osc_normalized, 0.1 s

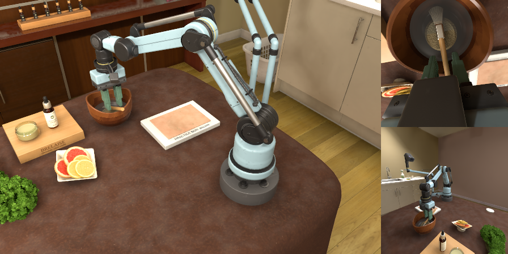R 419 -253 85, -4 5 -100, -79 -61 0, 30. Camera 147 644 702, 2 -79 -62, -100 -3 1

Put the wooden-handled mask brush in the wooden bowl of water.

[-0.010, 0.001, 0.081, -0.029, -0.030, 0.000, 0.37]
